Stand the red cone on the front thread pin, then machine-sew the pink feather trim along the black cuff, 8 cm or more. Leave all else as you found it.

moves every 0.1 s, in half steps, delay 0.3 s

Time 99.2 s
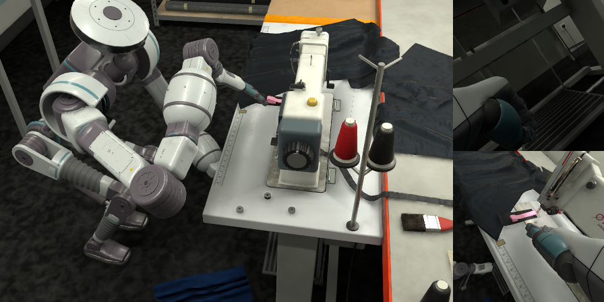C542 R485756588482598494593519531035t572628592i538677619m506690626e442741479 L520931617545586477423550539000t520450653i530436655m506437654e415850726

Re508508503 L500518500e508516503
L500514500e506510504
R500502500 L500508500e508506503
L500506500e507502501
Le504500500
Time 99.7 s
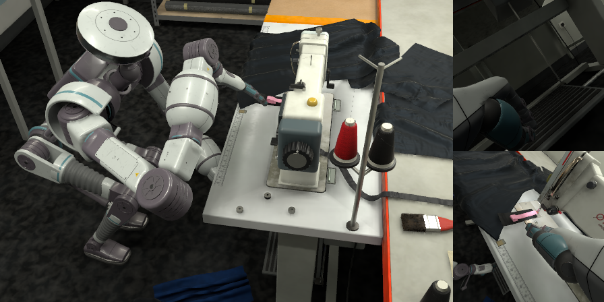C542 R485756588482598494593519531035t572628592i538677619m506690626e445744480 L520936617545586477423550539000t520450653i530436655m506437654e418857728

hold
L500500500
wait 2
L510500497
L523500493500498500500
L548502484500496500500
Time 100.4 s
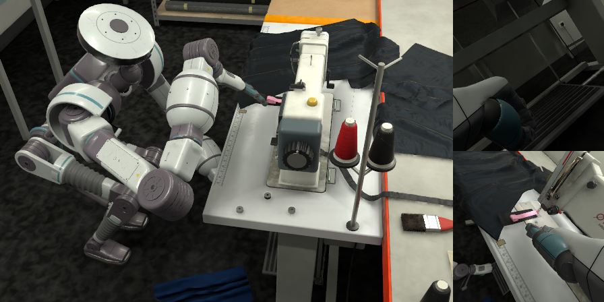C542 R485757588482598494593519531035t572628592i538677619m506690626e446744480 L520938617545586477423550539000t520450653i530436654m506437654e419857728

L573504476500496500500
L594502468500494500500
L603502466500492500500
L604502463500492500500
L605502465502494499500
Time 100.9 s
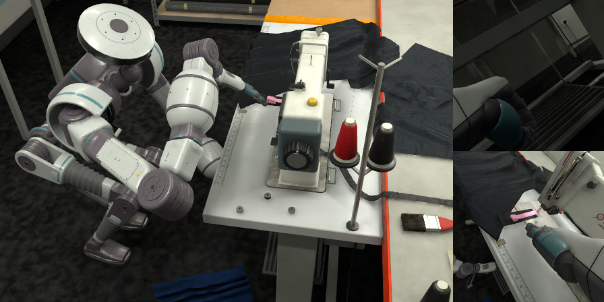C542 R485757588482598494593519531035t572628592i538677619m506690626e446744480 L529938614545586478422551537000t520450653i530436654m506437654e425858723

L598506468503494501500
L587512474
L571520481500496500500
L558526487
L540526492
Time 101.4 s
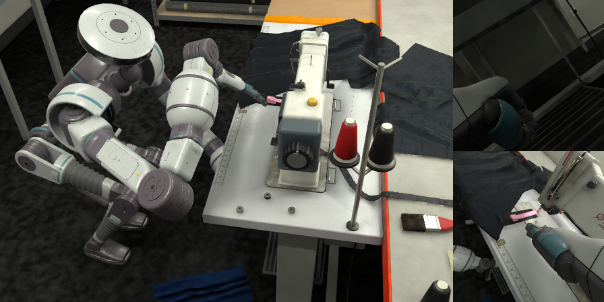C542 R485757588482598494593519531035t572628592i538677619m506690626e446744480 L556939605547586481420550533000t520450653i530436654m506437654e442860705

L529518495500500500500
L512512497
hold
hold
hold
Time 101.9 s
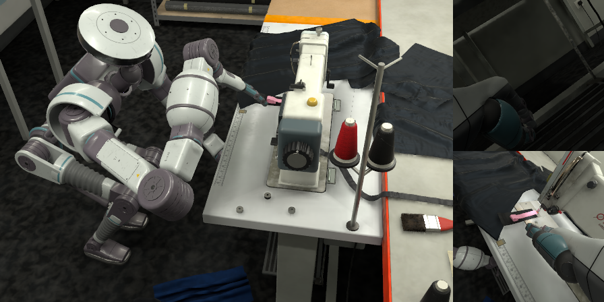C542 R485757588482598494593519531035t572628592i538677619m506690626e446744480 L569944602547586482419550532000t520450653i530436654m506437654e449860691

L500504500
L500512500
L500522500
L500532500
L498542501t501498500i500503499
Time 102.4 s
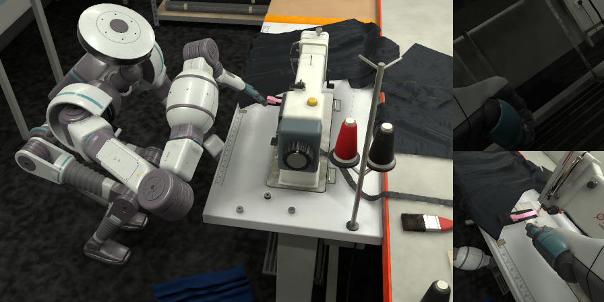C542 R485757588482598494593519531035t572628592i538677619m506690626e446744480 L570946601547587482420550532000t520450653i530436654m506437654e450860690

L498546501t502495499i500506498m500502500
L498540501t502496498m501503499
L499532503t502497499
L498528501
L496524502t501501500m500503498
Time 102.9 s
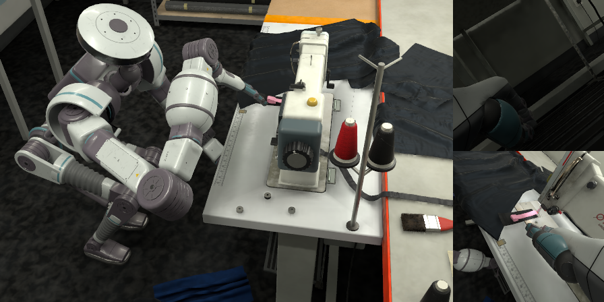C542 R485756588482598494593519531035t572628592i538677619m506690626e446744480 L571952601547586481420551532000t520444651i531434655m505436655e449861684

Lt501502500i499507497
hold
Lt501503501m500503499
hold
Li500506498
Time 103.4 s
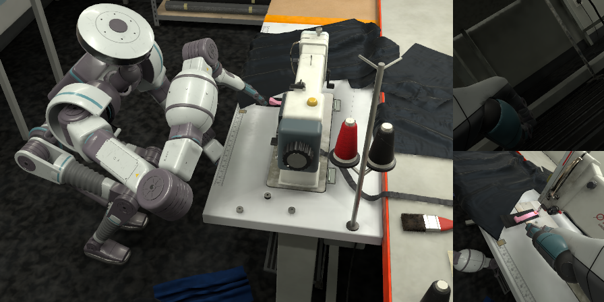C542 R485756588482598494593519531035t572628592i538677619m506690626e446744480 L571953601548586481420551531000t520442648i531433655m506435654e450861683

Lt501504501m500503499
Lt500504501
hold
Lt500505502i499505499
Lt500506503i499506499
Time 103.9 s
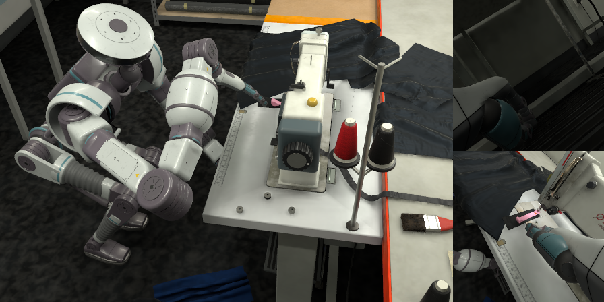C542 R485756588482598494593519531035t572628592i538677619m506690626e446744480 L571953601547586481420551531000t520441648i532433655m505435655e450861683

Lt501507504i499504499m500502500
Lt501506503i498505498m500502499
Lt501505503i498506498
Lt501504502i498507497m501503498
Lt502502502i499508497
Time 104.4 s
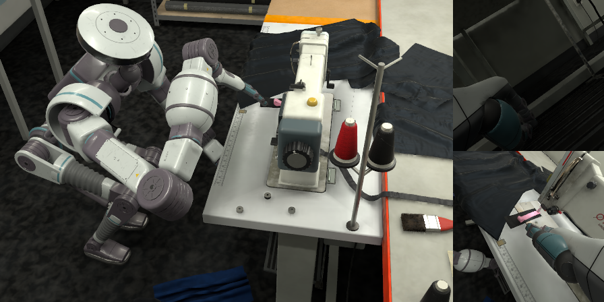C542 R485756588482598494593519531035t572628592i538677619m506690626e446744480 L571953601547586481420551531000t520441648i532433656m505435655e450861683

hold
L500504500500500500500i499508497
Li499509497m500504498
Lt502503502i499507498
hold
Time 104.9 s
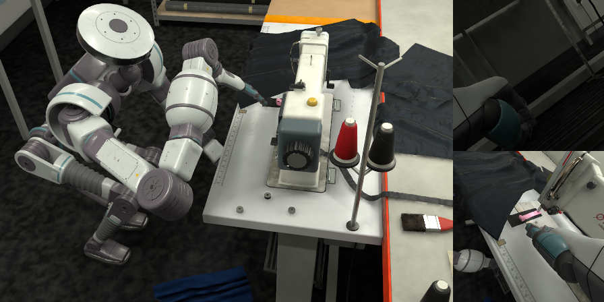C542 R485756588482598494593519531035t572628592i538677619m506690626e446744480 L571953601547586481420551531000t520440648i531433655m505435655e450861683

Lt501503502m501503499
hold
Lt501504501m500503499
Li500507498
Li500506498
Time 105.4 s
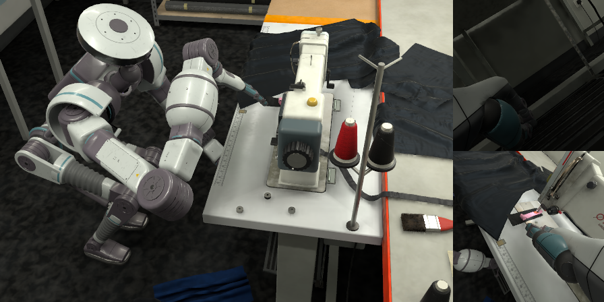C542 R485756588482598494593519531035t572628592i538677619m506690626e446744480 L571952601548586481420551531000t520441648i531433656m505435655e449861683

Lt501507503
Lt501506503i498505498
hold
Lt502505503m501502499
Lt502504503i499506498
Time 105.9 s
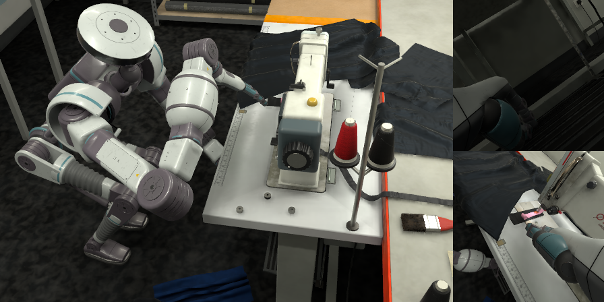C542 R485756588482598494593519531035t572628592i538677619m506690626e446744480 L571952601548586481420551531000t520441648i532434655m505435655e450861683

Lt502503503i499507498m501503499
Lt502502502i499508497m501503498
Lt502502502
Lt503502502i498509496m501504498
hold
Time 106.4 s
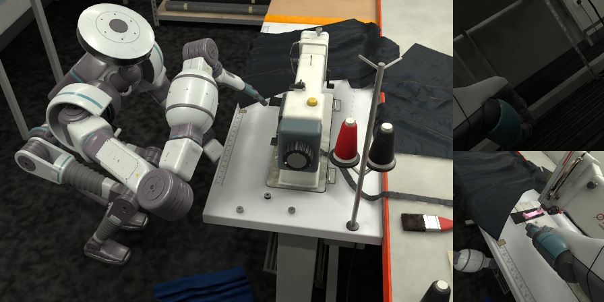C542 R485756588482598494593519531035t572628592i538677619m506690626e446744480 L571952601548586481420551531000t520441648i531433656m505435655e449861683

Lt502503501i499509497m500504498
Li500509497
Lt502504501
Li499508497
Lt501504501i499507498m500503499
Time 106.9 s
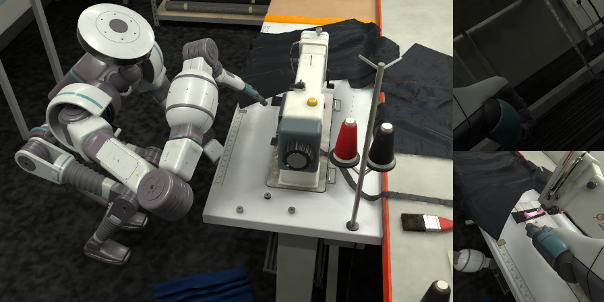C542 R485756588482598494593519531035t572628592i538677619m506690626e446744480 L571952601548586481420551531000t520440649i531432656m506434655e449861683

Lt501504501
Lt501505501m500503499
Lt501507503i499505499
Lt501506503i499505498
Li499506498
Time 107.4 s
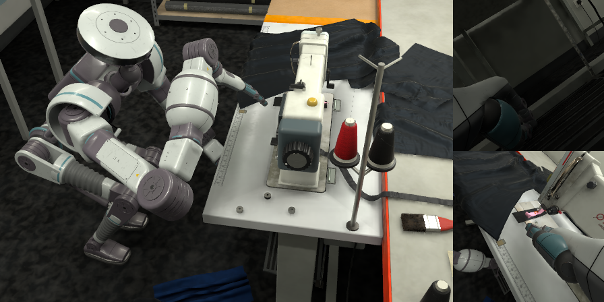C542 R485756588482598494593519531035t572628592i538677619m506690626e446744480 L571952601548586481420551531000t520441648i532434656m505435655e450861683

Lt502505503i499505498
Li499506498
Lt502505503i499505498m501502499
Lt502504503i499506498
Lt503502503i498508497m501503498
